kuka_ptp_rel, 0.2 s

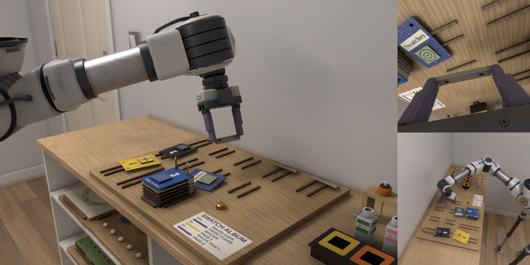R joints 40 105 -98 95 -86 101 -26, 758 -17 136, -7 -37 -93, 98 -19 0, 74. Torso joints 644. Base. Camera 127 -674 448, 60 73 -32, 77 -64 -2

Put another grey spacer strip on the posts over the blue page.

PTP_REL {A1 -0.18, A2 2.21, A3 -3.23, A4 -0.11, A5 10.37, A6 2.13, A7 19.99}
GRIP(63.9)
SET_torso({t1 1.0})
